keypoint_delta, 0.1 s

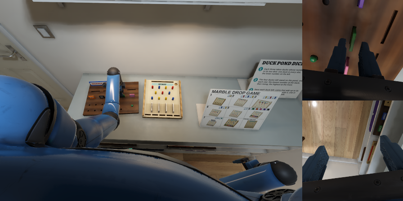R 480 749 -3, 0 100 0, -31 0 95, 94. L -230 801 527, 0 100 0, -7 0 100, 26. Base. Camera 876, 0 87 50, 100 0 0

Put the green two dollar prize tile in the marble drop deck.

R500500500 L499501500499499501498499501 B500500500
